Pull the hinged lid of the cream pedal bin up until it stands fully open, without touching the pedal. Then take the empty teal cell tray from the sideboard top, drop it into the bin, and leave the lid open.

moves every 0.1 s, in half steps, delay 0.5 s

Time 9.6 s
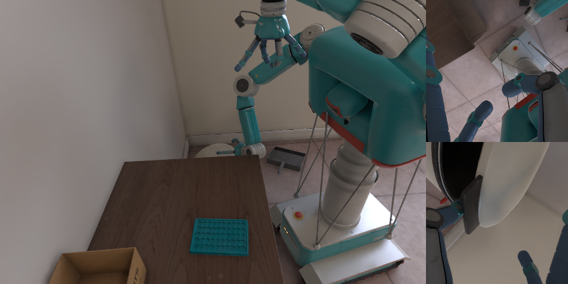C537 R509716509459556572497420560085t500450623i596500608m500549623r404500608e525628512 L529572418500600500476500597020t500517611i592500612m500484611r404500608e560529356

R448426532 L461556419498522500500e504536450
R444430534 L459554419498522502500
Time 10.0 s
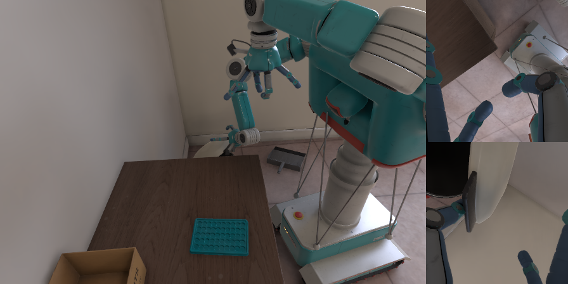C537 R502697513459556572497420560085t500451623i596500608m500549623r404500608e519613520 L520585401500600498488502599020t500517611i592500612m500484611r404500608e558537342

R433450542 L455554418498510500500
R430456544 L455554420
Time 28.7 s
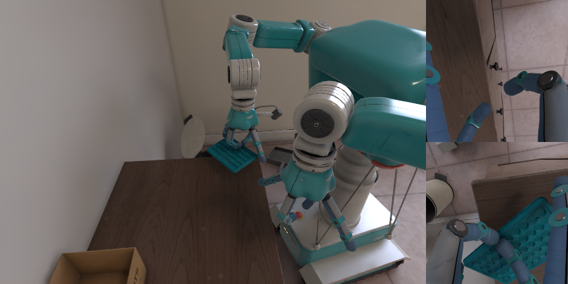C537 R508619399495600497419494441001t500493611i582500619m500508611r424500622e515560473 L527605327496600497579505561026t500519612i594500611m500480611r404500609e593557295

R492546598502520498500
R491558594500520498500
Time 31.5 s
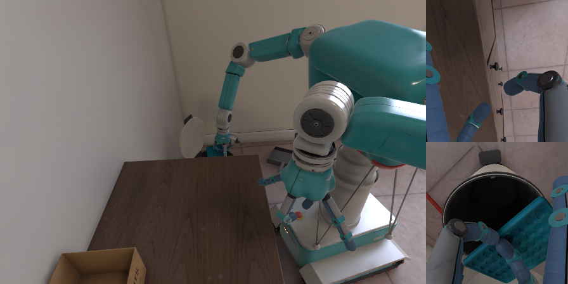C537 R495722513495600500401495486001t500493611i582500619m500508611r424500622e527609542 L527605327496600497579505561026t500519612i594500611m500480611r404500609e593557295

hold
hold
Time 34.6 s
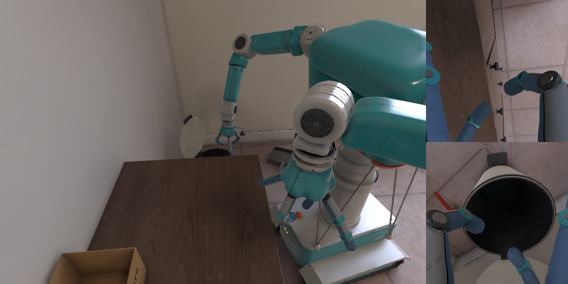C537 R502710514494600500401494486040t500473611i596500609m500526611r404500609e529597550 L527605327496600497579505561026t500519612i594500611m500480611r404500609e593557295

hold
hold
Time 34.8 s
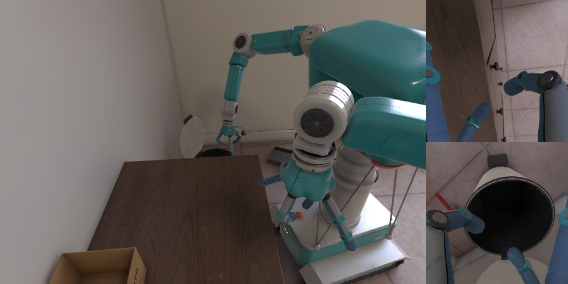C537 R503709514495600500401495486040t500473611i596500609m500526611r404500609e530597550 L527605327496600497579505561026t500519612i594500611m500480611r404500609e593557295

hold
hold
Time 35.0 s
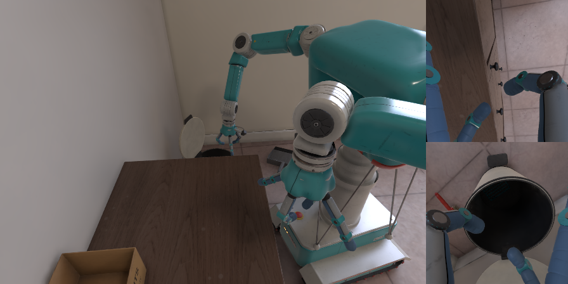C537 R503709514495600499401495486040t500473611i596500609m500526611r404500609e530597550 L527605327496600497579505561026t500519612i594500611m500480611r404500609e593557295

hold
hold
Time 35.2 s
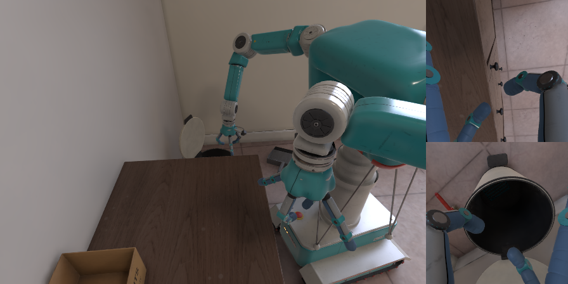C537 R503709514495600499401495486040t500473611i596500609m500526611r404500609e529597550 L527605327496600497579505561026t500519612i594500611m500480611r404500609e593557295

hold
hold
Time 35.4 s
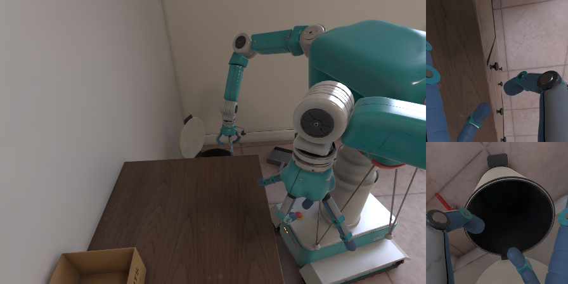C537 R503709514495600499401495486040t500473611i596500609m500526611r404500609e529597550 L527605327496600497579505561026t500519612i594500611m500480611r404500609e593557295

done
